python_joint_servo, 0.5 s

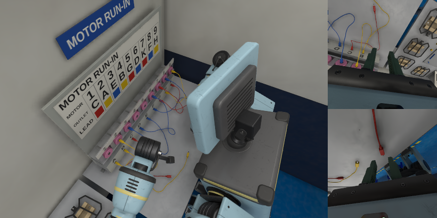R joints -53 131 39 139 96 -38 -63, 221 -165 860, -35 35 -87, -71 -70 1, 30. L joints 136 50 -83 127 -68 101 -93, 362 204 1144, 10 2 -100, -15 99 0, 30. Torso joints 445. Base. Camera 186 370 1910, 28 -49 -83, -87 -49 -1
right.servo_j([-0.924, 2.287, 0.675, 2.430, 1.678, -0.670, -1.101])
right.gripper.move(0.030)
left.servo_j([2.374, 0.881, -1.440, 2.213, -1.179, 1.761, -1.615])
left.gripper.move(0.030)
torso.move(0.445)
base.move(0.000, 0.000, 0.000)

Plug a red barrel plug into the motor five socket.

right.servo_j([-0.980, 2.331, 0.659, 2.421, 1.584, -0.619, -1.032])
left.servo_j([2.373, 0.881, -1.440, 2.214, -1.179, 1.760, -1.615])
